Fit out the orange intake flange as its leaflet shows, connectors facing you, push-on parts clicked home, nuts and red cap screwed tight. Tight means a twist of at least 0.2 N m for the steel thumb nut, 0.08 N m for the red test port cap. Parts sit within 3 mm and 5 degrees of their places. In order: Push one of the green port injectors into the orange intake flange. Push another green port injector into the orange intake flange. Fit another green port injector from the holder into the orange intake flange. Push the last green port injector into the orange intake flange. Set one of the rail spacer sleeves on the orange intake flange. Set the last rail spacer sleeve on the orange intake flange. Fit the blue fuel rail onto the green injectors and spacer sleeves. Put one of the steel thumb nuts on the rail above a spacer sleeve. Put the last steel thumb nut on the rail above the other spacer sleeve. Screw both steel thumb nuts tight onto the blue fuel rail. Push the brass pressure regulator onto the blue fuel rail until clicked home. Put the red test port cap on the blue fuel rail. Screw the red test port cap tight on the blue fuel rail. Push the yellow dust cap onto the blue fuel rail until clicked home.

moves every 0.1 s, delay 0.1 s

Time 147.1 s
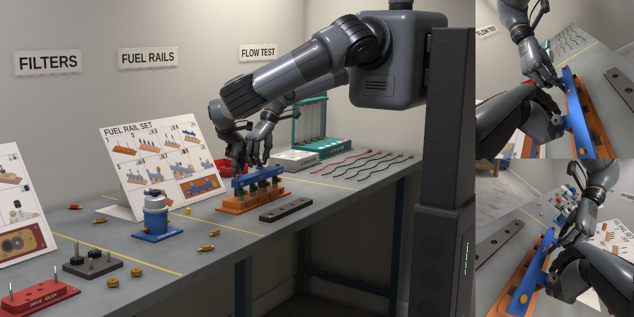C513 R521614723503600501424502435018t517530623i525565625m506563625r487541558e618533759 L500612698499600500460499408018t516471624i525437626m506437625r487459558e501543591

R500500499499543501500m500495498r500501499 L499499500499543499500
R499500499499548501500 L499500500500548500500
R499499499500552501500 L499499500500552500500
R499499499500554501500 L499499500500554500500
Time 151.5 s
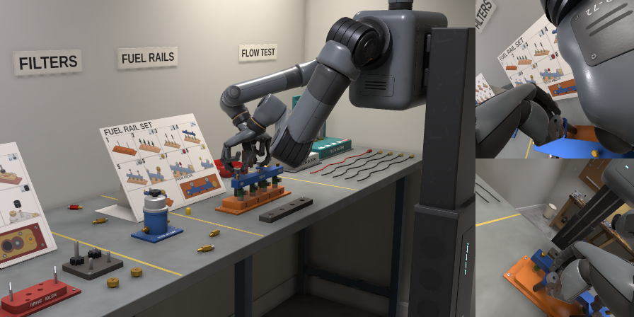C513 R521613724502600499580498440018t517530623i525565625m506564625r487540565e579534735 L500612699500600500598500480019t517472624i525437625m506437625r487460565e531576604

R501500500499556501500r500500497 L500499499500556500500t500490498i500506499m500504499r500500497
R501499500499556501500e547500536 L501499499500556500500t500489497i499507498m500505499
R500499500499556500500r500500497 L500500499500554500500r500500497
R500500500499554500500 L500500499500553500500r500500497
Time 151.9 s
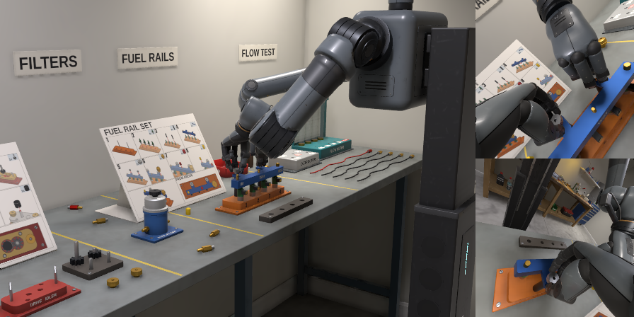C513 R521614723502600500510500401018t516530623i525565624m506564625r487540561e596535749 L500612698499600499551499414018t517471624i525437625m506437625r487460561e518564587

R500500500499550501500 L499500499500549499500m500506498
R501500500499545501500r500501498e532491515 L499500499500543499500r500499498
R501500500499541501500 L499500499500540499500
R500500500499539501500e527506505 L498500499500539499500
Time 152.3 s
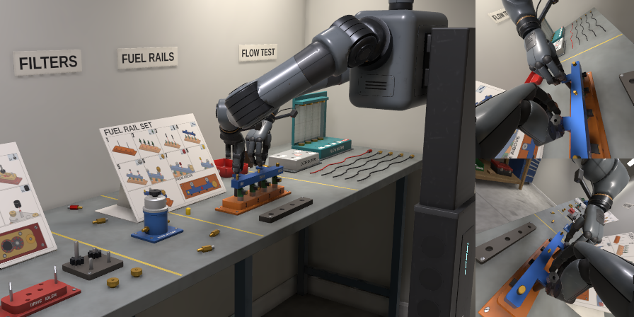C513 R522614723503600500440502420018t517530623i525565624m506564625r487541559e614532758 L500612698499600499481499402018t517471623i525437625m506437625r487460558e504547588

R500500499499538501500r500501499 L498499499500539499500r500499499
R500500499500538501500e525530493 L499499500500539500500
R499500499500543501500 L499499500500544500500
R499500499500550501500 L499499500499550500500
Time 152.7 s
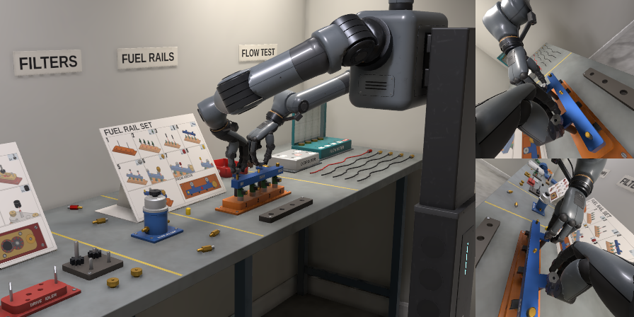C513 R522614723503600500406502466018t517530623i525565624m506564625r487542557e624539758 L500612698499600500430499428018t517471623i525437625m506437625r487458557e500542599

R498500499500554501500 L499499501499553500500
R498500500500555501500e492542468 L499499501499554500500
R498500500501555500500 L499499501500555500500
R498500500501555500500 L499500501499556500500t499490498r500499499
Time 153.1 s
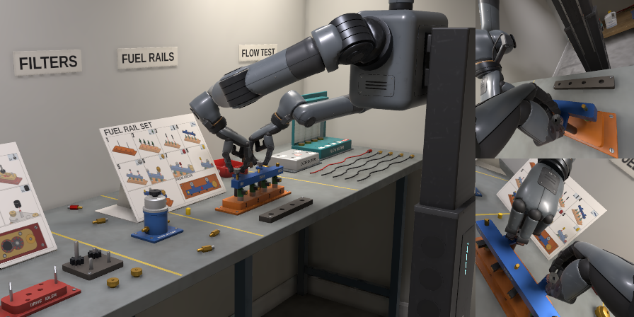C513 R521614723502600499409502542018t516529624i525565624m506563625r487542557e627558746 L499612698499600500400499497018t517471623i525437625m506437625r487458557e501541621

R498500500501555500500e466526460 L499500501499556500500
R499500500501554500500t502509498i500498500m500496499r500501499 L500499502499554501500t499492498i500506498m500505498
R499499500501537500500t501504499i500499500m500498499 L500498502499537501500t500496499i500502499m500502499
R499498500500515499500t501500500i500501500m500501500r500499500 L500497501499515500500t501500500i500499500m500499500r500501501
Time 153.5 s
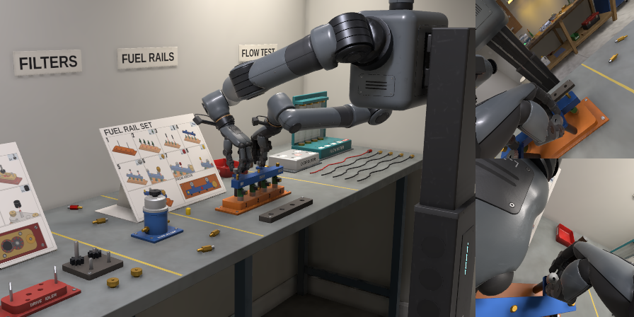C513 R521614723501600499469501595018t516528624i525564624m506563625r486542557e613570729 L499612698500600500430500571018t517471624i525437625m506437625r486457556e507538638

R499498500500503499500t500499500i500501500r500499501 Lt500501500i500499500m500499500
Rt500498500i500502500m500502500 L500498501t500502500i500498500m500498500
Rt500498500i500503500m500502500 Lt500502500i500498500m500498500
Rt500497500i500504500m500504500 Lt500504500i500496500m500495500
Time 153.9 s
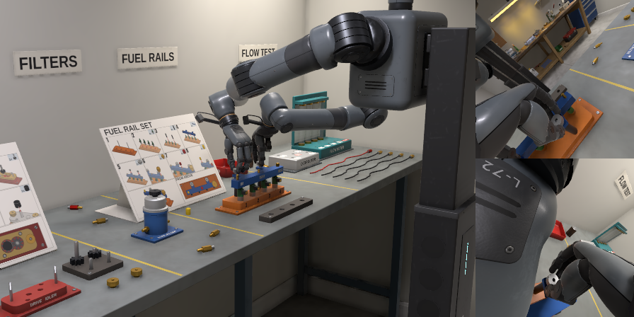C513 R520613723501600500482501598022t515526624i525565624m506565625r487542557e610571726 L499611698500600499439501580022t517473624i525434625m506435625r487458557e508537640

Ri500502500 Lt500502500i500495500r500501504
R500500500500495500500t501498500m500503500r500499504 L500500500500495500500i500497500r500501505
R500501500500475500500i500500501r500499505e517492523 L500501500500475500500r500501505e494500490
R501502500500455500500t501500500i500501501r500499505 L501502499500456500500m500500499r500501506
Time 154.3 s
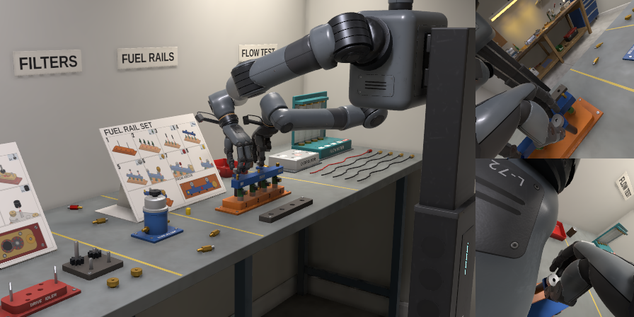C513 R520613723501600500479501598028t516524624i525568624m506569625r487542558e611571727 L499611698500600499437500578029t517476624i526430625m506430625r487459560e508537640

R502500500500447500500r500499505 L501501499500447500500
R502499499500445500500i500501500r500499504e532471539 L501500499500445500500i500501500e486508454
R501500499500444500500r500500503 L500499498501445500500
R501499499499445500500r500500502 L500499498501446499500r500500501
